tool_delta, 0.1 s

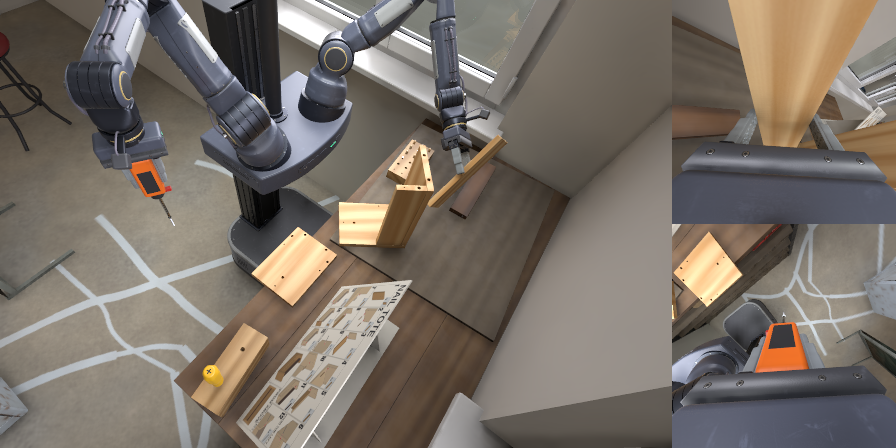R -328 615 479, 0 100 0, -92 0 -38, 42. L 450 786 703, 21 42 -88, -64 -62 -45, 74. Base. Camera 970, 8 84 53, 100 -9 0

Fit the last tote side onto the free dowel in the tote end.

R500500499500500500490 L496504478491499532490 B500500500
